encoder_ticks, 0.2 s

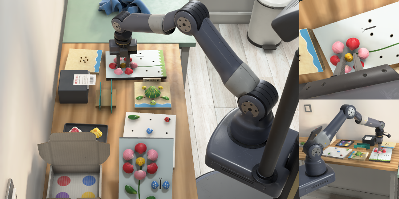R joints 5 59 54 -1 66 -131, 656 -61 831, 1 -2 -100, -81 -59 0, 26. Torso joints 445. Camera -189 1253 2230, 33 -61 -72, -86 -51 4
2110,2720,2659,2034,2804,557,26,445

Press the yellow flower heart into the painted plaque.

2110,2730,2659,2035,2795,558,16,444
